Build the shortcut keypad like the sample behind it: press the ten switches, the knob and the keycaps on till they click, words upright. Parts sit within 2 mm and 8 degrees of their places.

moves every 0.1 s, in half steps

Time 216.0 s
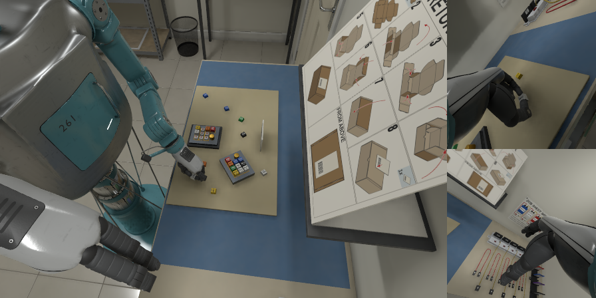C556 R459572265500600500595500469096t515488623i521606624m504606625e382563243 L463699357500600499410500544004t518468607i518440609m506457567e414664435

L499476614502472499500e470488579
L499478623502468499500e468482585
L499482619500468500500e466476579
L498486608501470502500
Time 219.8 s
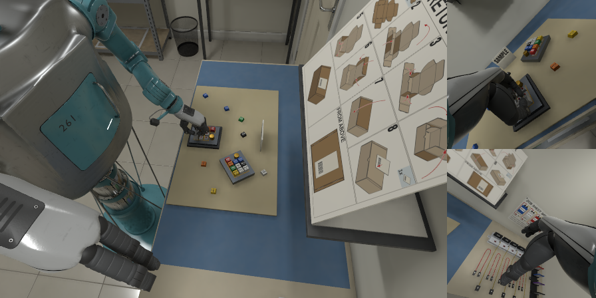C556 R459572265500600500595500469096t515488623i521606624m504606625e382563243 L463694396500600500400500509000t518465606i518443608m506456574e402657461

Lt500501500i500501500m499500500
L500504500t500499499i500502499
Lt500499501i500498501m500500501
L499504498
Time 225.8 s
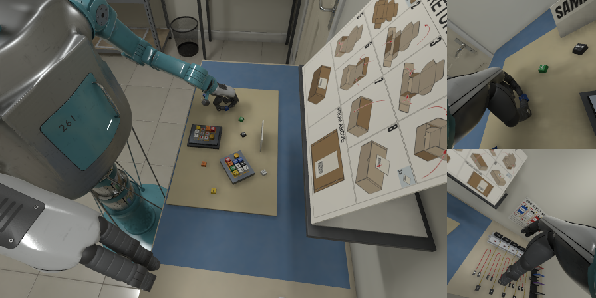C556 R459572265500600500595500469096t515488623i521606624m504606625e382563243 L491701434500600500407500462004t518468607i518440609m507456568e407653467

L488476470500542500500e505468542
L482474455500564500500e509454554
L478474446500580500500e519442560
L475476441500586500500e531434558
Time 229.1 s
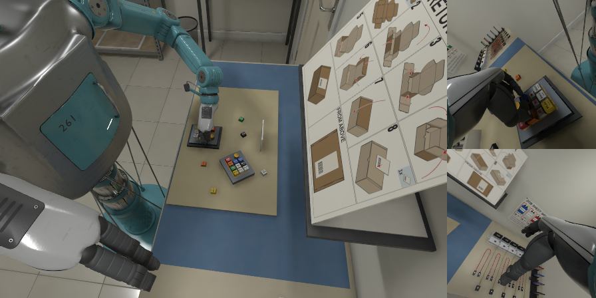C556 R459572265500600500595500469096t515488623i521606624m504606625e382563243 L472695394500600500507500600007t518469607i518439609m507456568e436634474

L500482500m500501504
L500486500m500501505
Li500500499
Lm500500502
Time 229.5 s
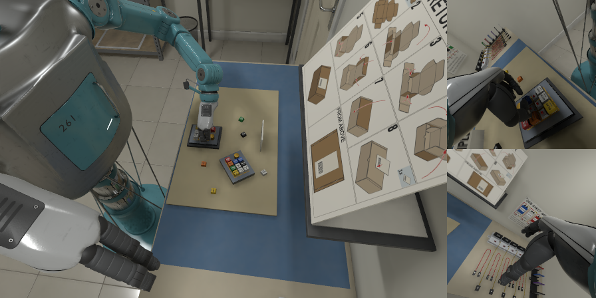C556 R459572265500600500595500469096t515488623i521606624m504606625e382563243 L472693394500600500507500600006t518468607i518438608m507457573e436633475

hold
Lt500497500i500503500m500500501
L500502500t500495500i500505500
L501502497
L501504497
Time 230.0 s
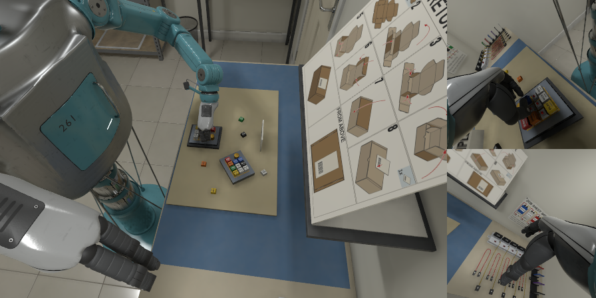C556 R459572265500600500595500469096t515488623i521606624m504606625e382563243 L473693394500600500507500600000t518464607i518442608m507457574e436633475

L500504500t500501499
Lt500496496i501507496m500500498
L500502500t500499500i500501500m499500500
L500504500t500497498i501504498m500500499
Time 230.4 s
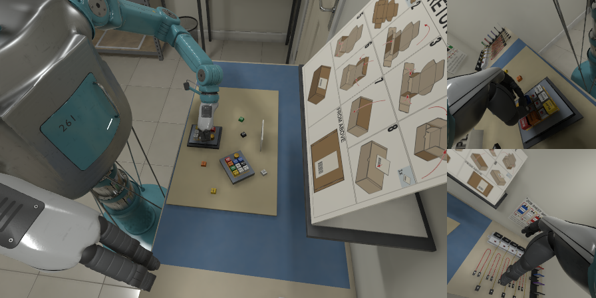C556 R459572265500600500595500469096t515488623i521606624m504606625e382563243 L473694394500600500507500600000t518462605i519446606m506457573e436633475

L500504500t499501502i499497502m500500501
L500504500t500501501
L500504500
L500508500
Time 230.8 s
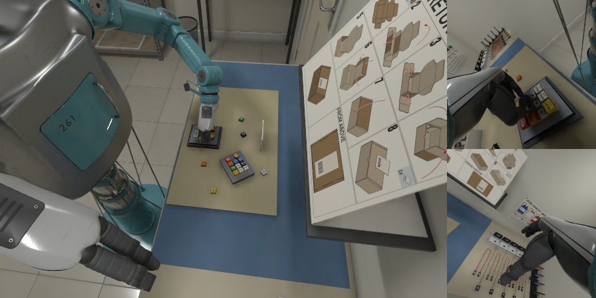C556 R459572265500600500595500469096t515488623i521606624m504606625e382563243 L473695394500600500507500600000t518463606i519444607m507457574e436634474

L500514500
L498520501
L498524501t500500501
L499522503503500501500t500501501
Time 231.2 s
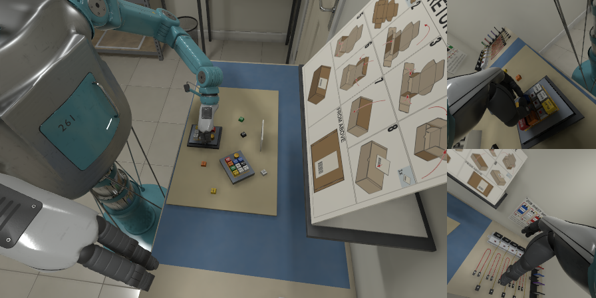C556 R459572265500600500595500469096t515488623i521606624m504606625e382563243 L473696393500600499507501600000t518463604i519444606m507457574e436634474

Lt500498500i500501500m500500499
L499520503t501494499i501504499m500500497
Lt501491497i501508498
Lt501490497i501508498m500500497
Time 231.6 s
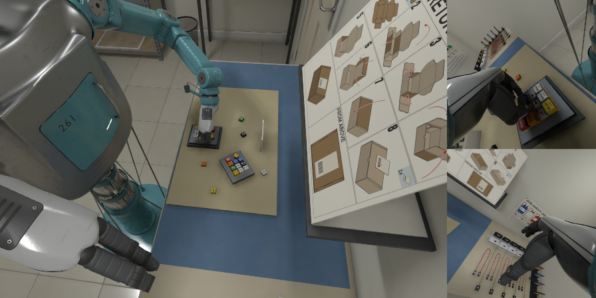C556 R459572265500600500595500469096t515488623i521606624m504606625e382563243 L473696393500600500507500600000t518459602i520447604m507457571e436635473

Lt501494499m500500497
Lt501495499i501505500
L498508505t500497499i500502500
L498494505t500505502i499495502m500500502
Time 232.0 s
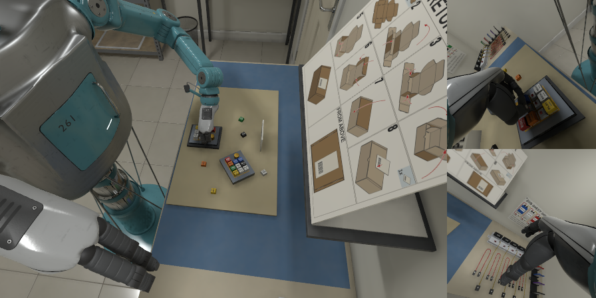C556 R459572265500600500595500469096t515488623i521606624m504606625e382563243 L473696393500600500507500600000t518459603i520447604m507457569e436634474

L512480507501506502500t500511504i498488503
L533468508500512500500t499513503i498487503
L569474513500524500500t499510502m500500502
L605486519500538500500m499500504
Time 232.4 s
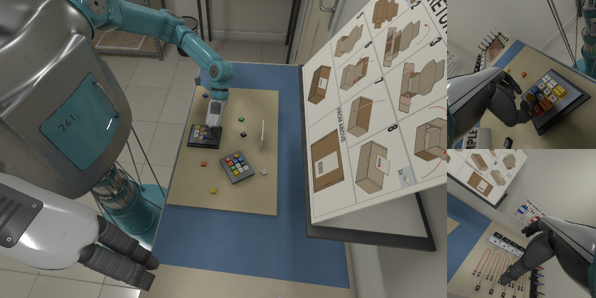C556 R459572265500600500595500469096t515488623i521606624m504606625e382563243 L483691396500600501520499598011t517472607i517434608m507457572e441633471

L620496521500544500500t500502500
L613504520500542500500
L588510516500534500500
L563512511502526499500
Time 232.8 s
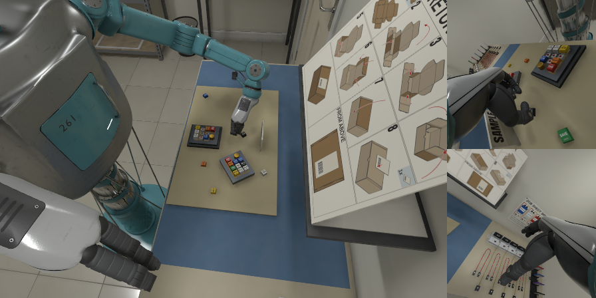C556 R459572265500600500595500469096t515488623i521606624m504606625e382563243 L504692400499600499546501589013t518473606i517433608m506457574e456632452

L537510506504516498500
hold
hold
L499504503
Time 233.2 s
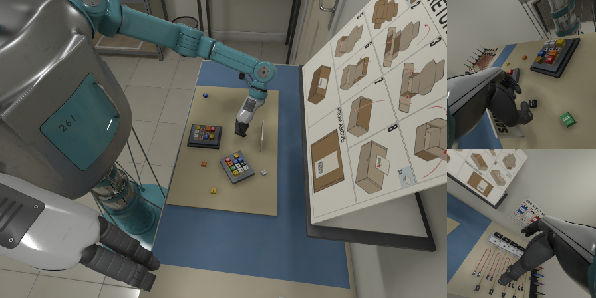C556 R459572265500600500595500469096t515488623i521606624m504606625e382563243 L507693400500600500550500586013t518473606i517433608m506457574e460630446

L499518503500500500500
L500532500500502500500
L500538500
L500536500499502498500
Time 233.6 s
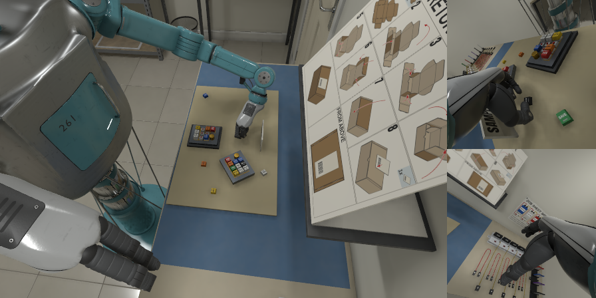C556 R459572265500600500595500469096t515488623i521606624m504606625e382563243 L507699400500600500551500586013t518473606i517433608m506457574e460632443

L498530501
L500520500
L500512500
hold
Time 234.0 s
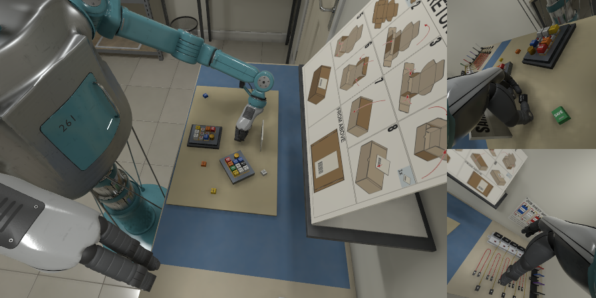C556 R459572265500600500595500469096t515488623i521606624m504606625e382563243 L507703400500600500551500586013t518473606i517433608m506457574e460633440

L500502500
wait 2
Lt500497500i500503500
Lt500495500i500505500
Li501505500
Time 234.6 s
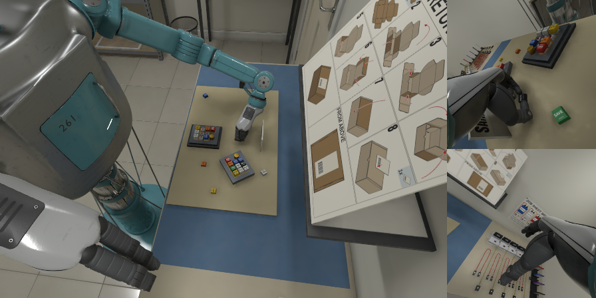C556 R459572265500600500595500469096t515488623i521606624m504606625e382563243 L507703400500600500551500586008t518470607i518436608m506457574e460633440

Lt500497500i501505500
Li501505500
Lt500498500i500503500
Lt500501499i500502499m500500499
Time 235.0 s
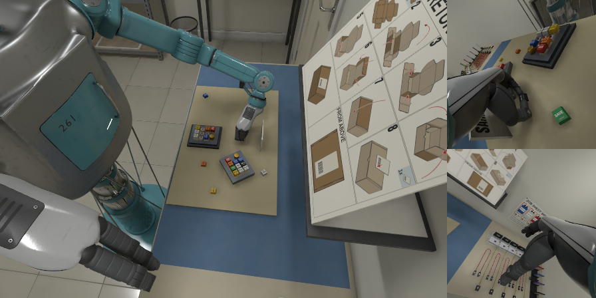C556 R459572265500600500595500469096t515488623i521606624m504606625e382563243 L507703400500600500551500586005t518468607i518439609m506457574e460633440

Lt500500498i500503497m501500497
Li500502498
Lt500497499i500504499m500500497
Lm500500497
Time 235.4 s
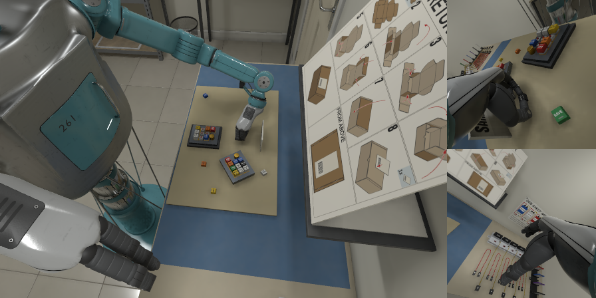C556 R459572265500600500595500469096t515488623i521606624m504606625e382563243 L507703400500600500551500586005t518469606i518440608m506457571e460633440

Lm500500497
Lm500500497
hold
L500498500
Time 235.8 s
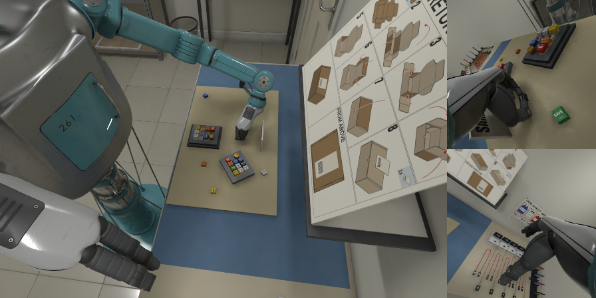C556 R459572265500600500595500469096t515488623i521606624m504606625e382563243 L507703400500600500551500586005t518468607i518440608m506457567e460633440

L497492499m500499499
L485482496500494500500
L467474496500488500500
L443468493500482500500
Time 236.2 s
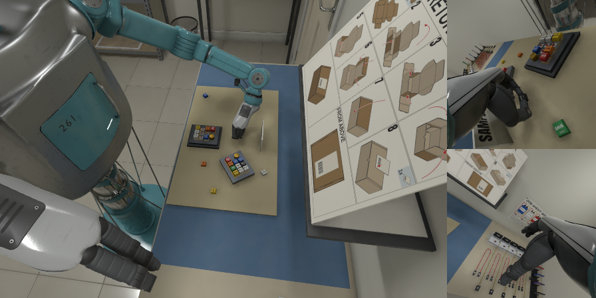C556 R459572265500600500595500469096t515488623i521606624m504606625e382563243 L502699400501600500546499589005t518468607i518440609m506456566e457634447

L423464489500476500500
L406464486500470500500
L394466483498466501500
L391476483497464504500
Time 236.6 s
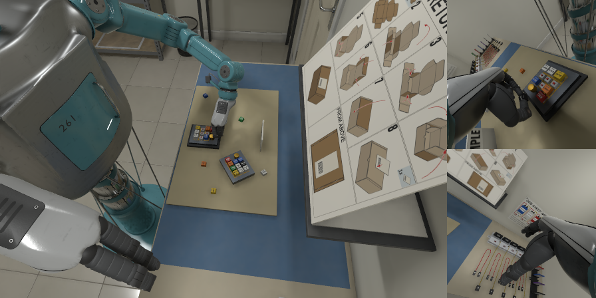C556 R459572265500600500595500469096t515488623i521606624m504606625e382563243 L482691397501600501526499597005t518468607i518440609m506456566e444635467

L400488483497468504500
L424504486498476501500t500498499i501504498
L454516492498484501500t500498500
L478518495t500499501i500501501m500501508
